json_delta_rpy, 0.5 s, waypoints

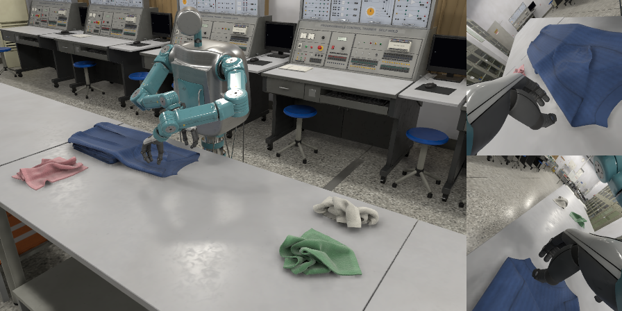R 318 203 881, -1 1 -100, -7 100 1, 28, tips 15 25 124, 21 69 125, 4 69 125. L 534 231 881, 1 -2 -100, -24 97 -2, 29, tips 15 -25 124, 21 -68 125, 4 -69 125. Base. Camera 1355 1521 1598, -64 -64 -42, -71 71 0

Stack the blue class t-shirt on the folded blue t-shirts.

{"right": {"position": {"x": -4.2, "y": 18.4, "z": -8.0}, "rotation": {"roll": 0.5, "pitch": -0.2, "yaw": -0.5}, "grip": 0.30, "thumb": {"thumb_x": 0.1, "thumb_y": -0.3, "thumb_z": 0.1}, "index": {"index_x": 0.0, "index_y": 0.2, "index_z": 0.0}, "middle": {"middle_x": 0.0, "middle_y": -0.1, "middle_z": 0.1}}, "left": {"position": {"x": -1.4, "y": 15.6, "z": -8.0}, "rotation": {"roll": -0.4, "pitch": 0.2, "yaw": 0.0}, "thumb": {"thumb_x": -0.1, "thumb_y": 0.3, "thumb_z": -0.2}, "index": {"index_x": 0.0, "index_y": 0.5, "index_z": -0.4}, "middle": {"middle_x": 0.2, "middle_y": -0.5, "middle_z": -0.8}}, "base": {"forward": 0.1, "left": -0.6, "turn_left": 0.0}}
